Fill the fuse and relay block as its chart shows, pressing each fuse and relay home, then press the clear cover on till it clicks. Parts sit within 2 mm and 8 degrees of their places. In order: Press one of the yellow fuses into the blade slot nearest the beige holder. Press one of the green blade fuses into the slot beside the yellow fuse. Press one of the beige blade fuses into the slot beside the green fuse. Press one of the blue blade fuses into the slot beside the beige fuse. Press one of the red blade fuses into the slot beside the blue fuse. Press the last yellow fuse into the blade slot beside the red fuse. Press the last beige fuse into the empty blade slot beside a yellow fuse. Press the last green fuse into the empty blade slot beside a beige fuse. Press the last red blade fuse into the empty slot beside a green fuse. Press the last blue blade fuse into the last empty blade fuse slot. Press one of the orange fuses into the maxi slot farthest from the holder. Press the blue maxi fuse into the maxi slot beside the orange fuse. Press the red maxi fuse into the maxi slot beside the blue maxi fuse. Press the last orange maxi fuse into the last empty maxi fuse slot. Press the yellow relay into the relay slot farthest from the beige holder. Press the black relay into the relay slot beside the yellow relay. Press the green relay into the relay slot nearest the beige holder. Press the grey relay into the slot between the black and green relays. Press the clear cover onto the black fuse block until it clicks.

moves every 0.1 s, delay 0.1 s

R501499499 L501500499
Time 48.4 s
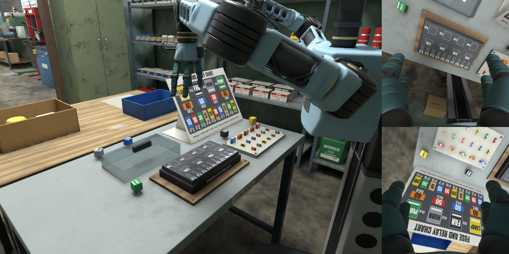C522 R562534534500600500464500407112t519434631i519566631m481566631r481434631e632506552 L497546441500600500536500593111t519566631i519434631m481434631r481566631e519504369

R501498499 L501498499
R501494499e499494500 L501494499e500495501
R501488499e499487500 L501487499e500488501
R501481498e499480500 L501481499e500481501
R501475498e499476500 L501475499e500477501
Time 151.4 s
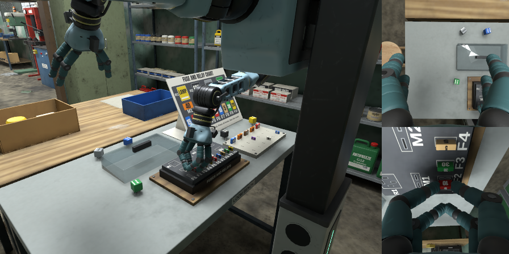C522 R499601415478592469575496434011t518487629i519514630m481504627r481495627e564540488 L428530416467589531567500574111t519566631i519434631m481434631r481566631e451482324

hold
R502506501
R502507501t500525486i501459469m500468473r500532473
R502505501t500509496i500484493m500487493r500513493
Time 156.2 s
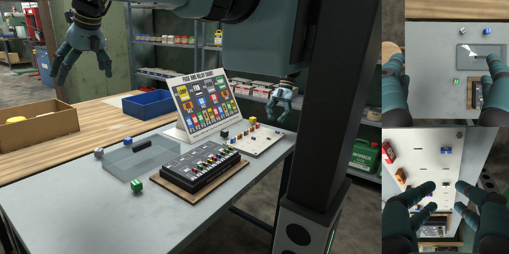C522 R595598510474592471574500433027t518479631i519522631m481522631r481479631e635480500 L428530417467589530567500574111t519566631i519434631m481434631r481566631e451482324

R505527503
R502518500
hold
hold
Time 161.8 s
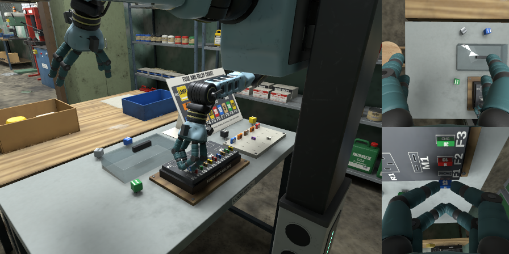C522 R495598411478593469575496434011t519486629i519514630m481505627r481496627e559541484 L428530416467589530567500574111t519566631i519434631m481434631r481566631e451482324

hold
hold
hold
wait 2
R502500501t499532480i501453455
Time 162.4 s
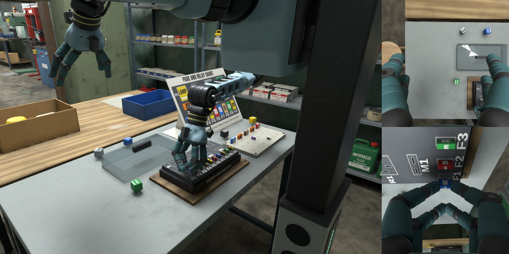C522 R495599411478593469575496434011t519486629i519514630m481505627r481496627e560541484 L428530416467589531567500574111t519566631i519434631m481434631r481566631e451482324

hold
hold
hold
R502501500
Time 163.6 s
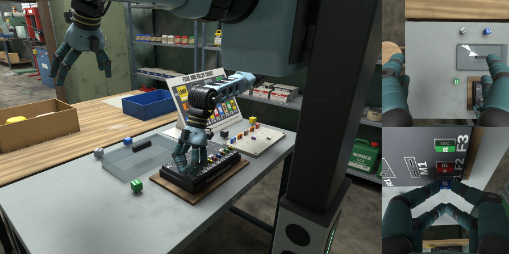C522 R496601411478593469575496434011t517486629i519514630m481505627r481496627e560541483 L428530416467589531567500574111t519566631i519434631m481434631r481566631e451482324

hold
R501504500
hold
hold
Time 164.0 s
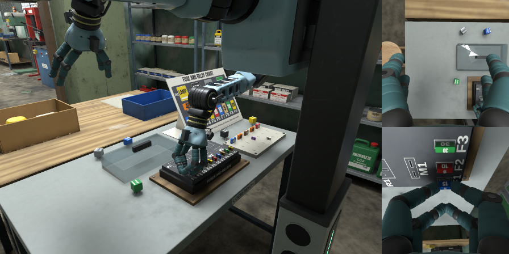C522 R496601411478593470575496434011t517486629i519514629m481505627r481496627e560541483 L428530417467589531567500574111t519566631i519434631m481434631r481566631e451482324

R501507500
R501508501t501525487i501460469m500468474r500532474
R502507501t500509497i500484493m500487493r500512493
R502503501t500499500i500501500m500501500r500499500
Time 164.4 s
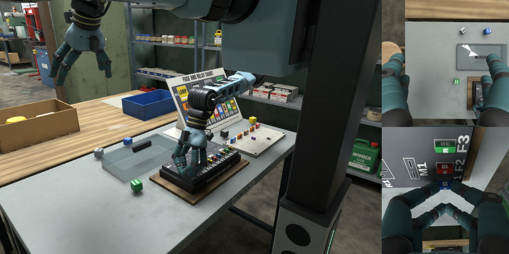C522 R495602411478593470575496434012t517486629i519514629m481505627r481496627e560542483 L428530416467589531567500574111t519566631i519434631m481434631r481566631e451482324

R501500500499500500500t500497500i500503500m500503500r500497500
R501498500t500497500i500503500m500504500r500497500
R501493500i500502500
R501487501
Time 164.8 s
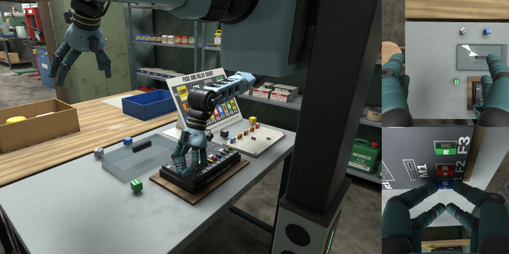C522 R495602411478593469575496434019t518483629i519517630m481509628r481492628e560542483 L428530417467589530567500574111t519566631i519434631m481434631r481566631e451482324

R498486503i500501500m500506501r500493501
R495489506t501499501i500502500m500509502r500490502
R492494508t501498502i500503501m500509503r500490503
R491499509t501497501m500507502r500492502
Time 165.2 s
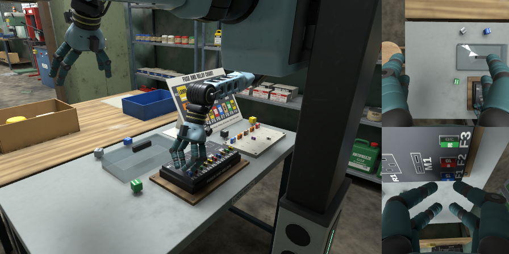C522 R495598412478592469575496434021t518482629i519519630m481513628r481487628e559541484 L428530416467589531567500574111t519566631i519434631m481434631r481566631e451482324

R493504507t500498501m500505502
R497507504r500497501
R500509502
R502508500
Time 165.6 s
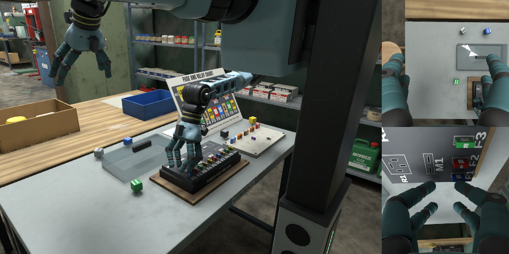C522 R492599414478592469575495434025t518479631i519521631m481520631r481480631e559540485 L428530417467589530567500574111t519566631i519434631m481434631r481566631e451482324

R502508501i500501501r500499500
R501505501t500496500i500506501m500505500r500495500
R502494503501499501500i500508502
R505483507501497501500i500509502
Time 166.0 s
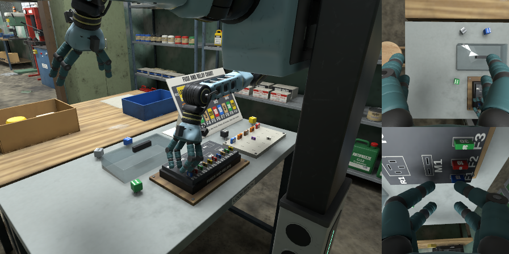C522 R492600415479593469575495434027t518477631i519521629m481523631r481477631e558540484 L428530416467589531567500574111t519566631i519434631m481434631r481566631e451482324

R516479520500493501500i500507502
R528484534500488501500i500501500e521483537
R536492545500483501500
R539497549500480501500i500498500
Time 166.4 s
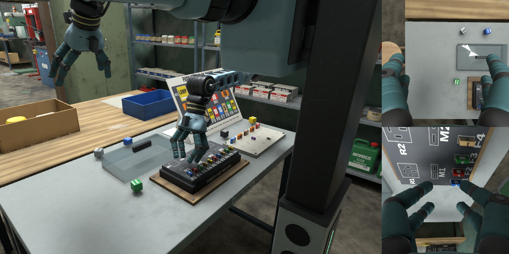C522 R498594422481592467581496442036t518475631i519528631m481526631r481474631e562537491 L428530416467589531567500574111t519566631i519434631m481434631r481566631e451482324

R538499548500478500500i500498500
R535500545500477500500
R532500541500477500500
R531500538500477500500
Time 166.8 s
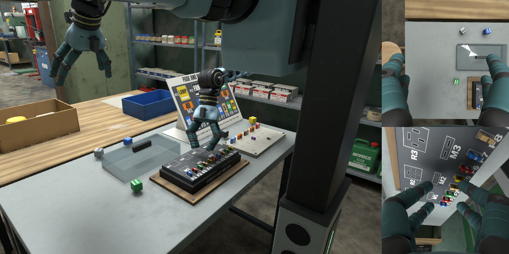C522 R511594439489592463594498465035t518475631i519526631m481526631r481474631e574529505 L428530417467589531567500574111t519566631i519434631m481434631r481566631e451482323

R530500536501477500500
R529500535501477500500
R528500534500477500500
R527499533500477500500
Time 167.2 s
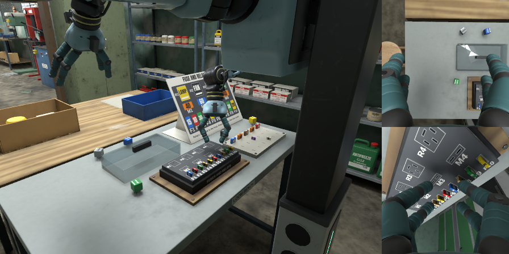C522 R521594452499593462600498493034t518475631i519526631m481526631r481474631e583522511 L428530417467589531567500574111t519566631i519434631m481434631r481566631e451482323

R526500533500477500500
R526500533500477500500
R527500534500477500500
R528500535500477500500
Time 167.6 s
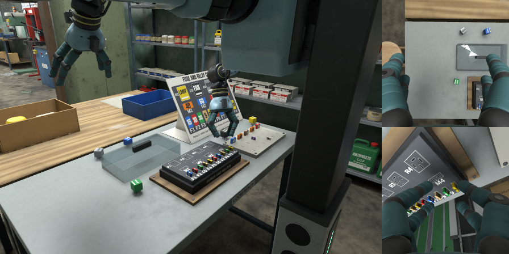C522 R530594464509593463598499521034t518475631i519526631m481526631r481474631e589516515 L428530417467589531567500574111t519566631i519434631m481434631r481566631e451482323

R529500537500477500500
R531500539500477500500
R533500543500478500500
R535500546500478500500
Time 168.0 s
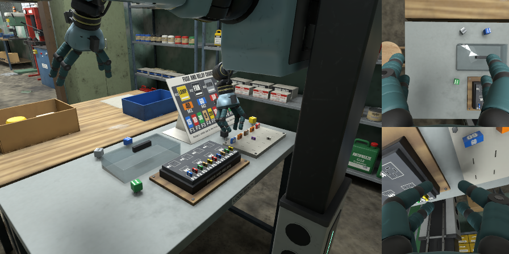C522 R541594477518593467588500547034t518475631i519526631m481526631r481474631e596510516 L428530417467589531567500574111t519566631i519434631m481434631r481566631e451482323

R535503547500479500500
R534507545500481500500
R527515536500485500500e508493500
R519522525500488500500
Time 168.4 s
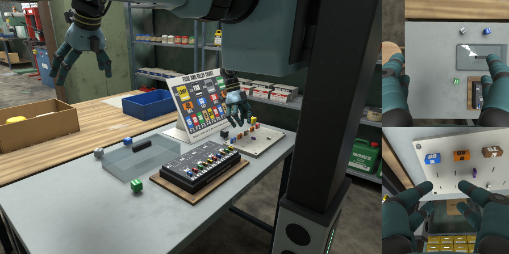C522 R553595494525592472574500567034t518475631i519526631m481526631r481474631e604505516 L428530417467589531567500574111t519566631i519434631m481434631r481566631e451482323

R510526514
R505526506501496500500
R502518501
hold
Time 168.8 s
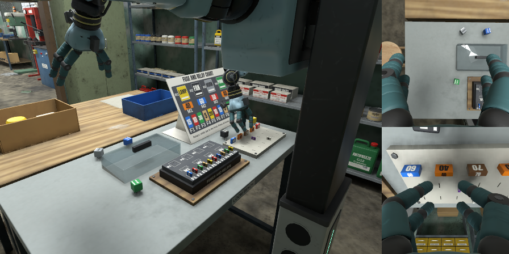C522 R557604499528592474568501574034t518475631i519526631m481526631r481474631e603507516 L428530417467589530567500574111t519566631i519434631m481434631r481566631e451482324

hold
hold
hold
hold
hold
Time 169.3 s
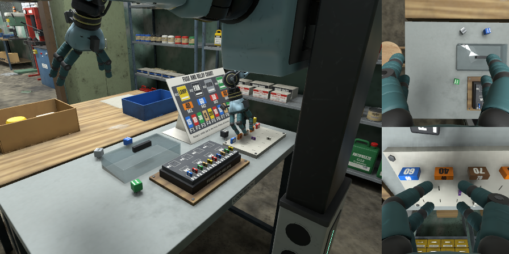C522 R557605499528593474567500574034t518475631i519526631m481526631r481474631e602508516 L428530417467589530567500574111t519566631i519434631m481434631r481566631e451482324

hold
R500499499
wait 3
R500508499
R499515499
R499516499
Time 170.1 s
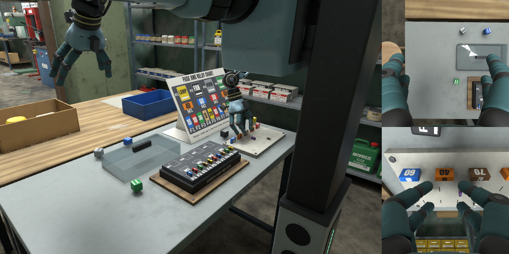C522 R556607499528593474567500574034t518475631i519526631m481526631r481474631e602508516 L428530417467589530567500574111t519566631i519434631m481434631r481566631e451482324

R500511500
R501506500
hold
hold
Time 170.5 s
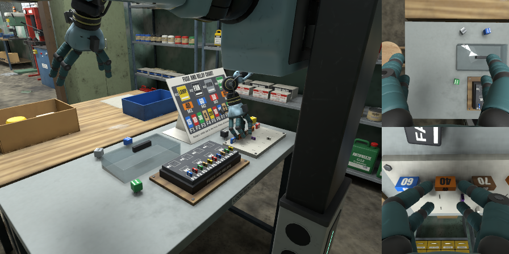C522 R556611499528592474568500574034t518475631i519526631m481526631r481474631e599510515 L428530417467589530567500574111t519566631i519434631m481434631r481566631e451482324

hold
Rt500510500i500495500m500489500r500511500
hold
Rt500505500i500495500m500495500r500505500
Ri500498500m500498500r500502500
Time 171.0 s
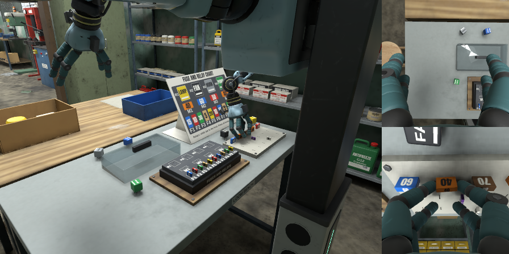C522 R556611499528593474567500574026t518481631i519523631m481519631r481481631e599510515 L428530417467589530567500574111t519566631i519434631m481434631r481566631e451482324

Rt500515494i500477491m500480491r500520491
Rt500528486i500460478m500463477r500537478
R501494499t500532481i500454469m500460470r500540470
R501484499t500529484i500458473m500473480r500527480
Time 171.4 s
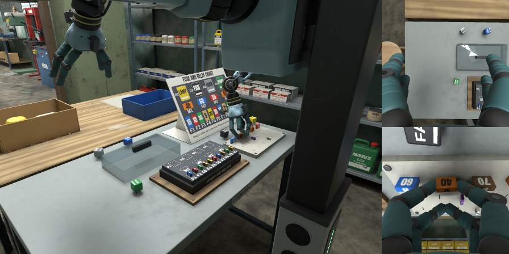C522 R556611499528593474567500574022t518483630i519521631m481505626r481495626e599510515 L428530417467589530567500574111t519566631i519434631m481434631r481566631e451482324

R499470498t501526487i500460476m500476483r500524483
R497457496t501525488m500477484r500523484
R491454487i500461477
R481460473t500524488m500477485r500522485
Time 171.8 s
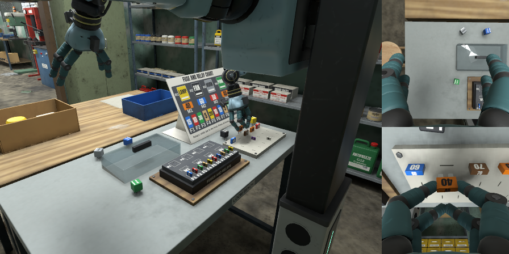C522 R555600498527593475568500574022t519483630i519522631m481505626r481495626e603506516 L428530417467589530567500574111t519566631i519434631m481434631r481566631e451482324

R471473460500499499500i500461478m500478485
R464485453
R461494450e453518501
R460498448500500499500
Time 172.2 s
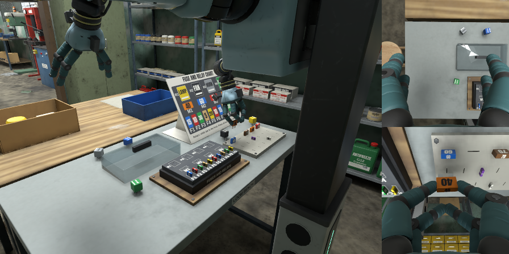C522 R545591485528593475567499574022t519483630i519522631m481505626r481495626e598507517 L428530417467589530567500574111t519566631i519434631m481434631r481566631e451482324

R461499448
R461499448500500500500
R462500448500500500500
R462500448
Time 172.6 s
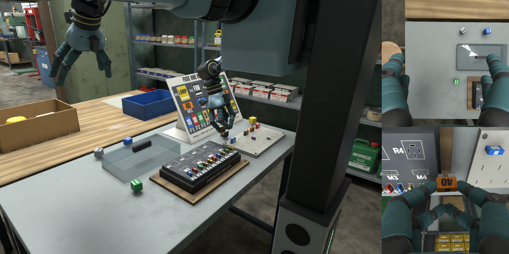C522 R530590467530592476567498575022t519483630i519522631m481505626r481495626e580514516 L428530417467589530567500574111t519566631i519434631m481434631r481566631e451482324

R461499448500500500500
R461499449501500500500
R461499449
R462499449t500523489i501462478r500521486
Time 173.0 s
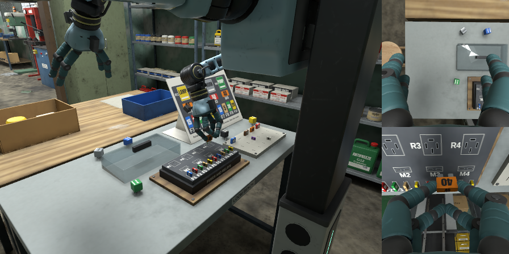C522 R516591448531592477566497575022t519483630i519522631m481505626r481495626e561520507 L428530417467589530567500574111t519566631i519434631m481434631r481566631e451482324

R462499450500499501500
R463499451
R467502456500500501500
R474506465
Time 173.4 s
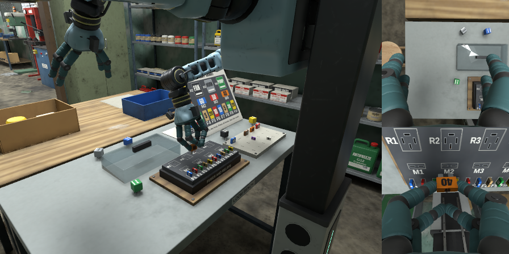C522 R502590430532592477566496575022t519483630i519522631m481505626r481495626e544524493 L428530416467589530567500574111t519566631i519434631m481434631r481566631e451482324

R483512477
R491517488
R497517496
hold
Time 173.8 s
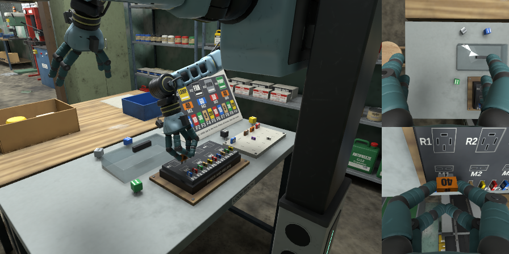C522 R496595422532592477566496575022t519483630i519522631m481505626r481495626e537525482 L428530416467589530567500574111t519566631i519434631m481434631r481566631e451482324

Ri501461477
Ri501461477
Ri501461477
Ri501461477
Rt499523489i501461477
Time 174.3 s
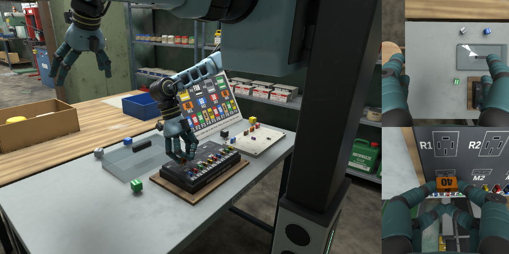C522 R496597422531592477566496575022t519483630i519521631m481505626r481495626e537526481 L428530417467589531567500574111t519566631i519434631m481434631r481566631e451482324

R502500500i502461477
R502500501i502461477
Ri502461477
Ri502461477
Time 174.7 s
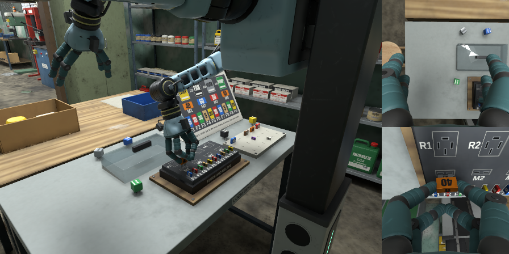C522 R496597422531592477566496575022t518483630i519521631m481505626r481495626e537526481 L428530416467589531567500574111t519566631i519434631m481434631r481566631e451482324

R502499500i502461477
Ri502461477
Ri501461477
R501500500i501461477
R500501499502500498500i501461477
R499502499504500497500i501461477
R500502498i501461477
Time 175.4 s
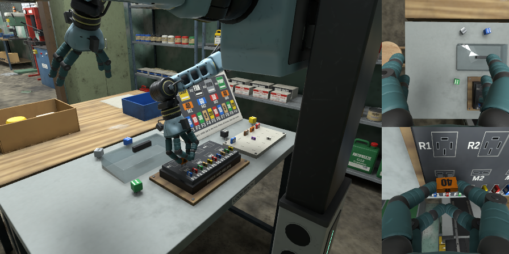C522 R496597422531592478566496575022t518483630i519521631m481505626r481495626e537526480 L428530417467589530567500574111t519566631i519434631m481434631r481566631e451482324

R501502498i501461477
R503502498i501461477
R504503498
R504503499
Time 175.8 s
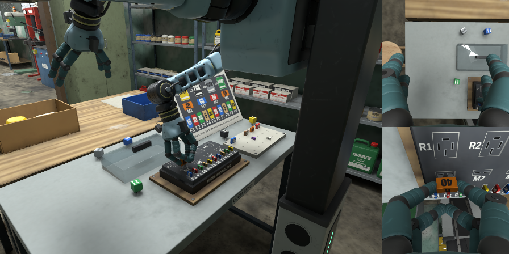C522 R495598422533592481566492575022t518483630i519521631m481505626r481495626e535526478 L428530416467589531567500574111t519566631i519434631m481434631r481566631e451482324

R502503500
R501503500
R501503500
hold
